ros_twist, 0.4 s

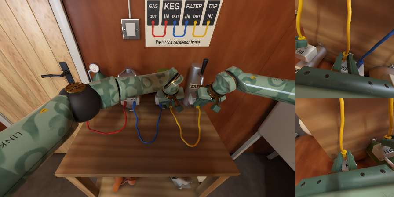R 624 -260 85, 40 16 -90, -1 99 17, 16. L 626 -117 82, 39 -17 -90, 0 98 -18, 16. Base. Head 0 38. Camera 179 0 471, 79 0 -61, 0 -100 0

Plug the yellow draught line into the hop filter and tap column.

right_twist: {linear: {x: 0.012, y: 0.001, z: -0.001}, angular: {x: 0.00, y: 0.00, z: 0.00}}
right_gripper: {position: 0.000}
left_twist: {linear: {x: 0.012, y: 0.000, z: 0.002}, angular: {x: 0.00, y: -0.01, z: 0.00}}
left_gripper: {position: 0.000}
cmd_vel: {linear: {x: 0.000, y: 0.000}, angular: {z: 0.000}}
head: {pan: 0.00, tilt: 0.00}
